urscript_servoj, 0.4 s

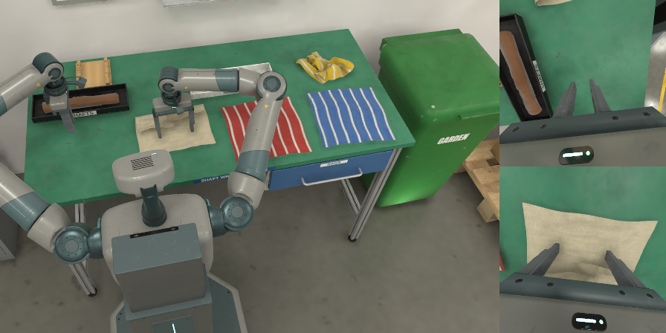R joints 117 31 -97 110 -66 89 -106, 522 -111 876, 0 0 -100, -6 100 0, 111. L joints 129 44 -100 103 -59 100 -30, 527 243 980, 0 0 -100, -100 0 0, 32. Torso joints 444. Base. Camera -653 -50 2195, 58 -18 -80, -23 -97 5
servoj([2.0437, 0.5433, -1.6984, 1.9228, -1.1594, 1.5489, -1.8527]) # right
rq_move(34) # right
servoj([2.2445, 0.7634, -1.7386, 1.7987, -1.0347, 1.7511, -0.5246]) # left
rq_move(191) # left
set_torso([0.444])
set_base([0.000, 0.000, 0.0000])

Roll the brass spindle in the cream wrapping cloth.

servoj([2.0313, 0.5292, -1.6992, 1.8713, -1.1698, 1.5598, -1.8879]) # right
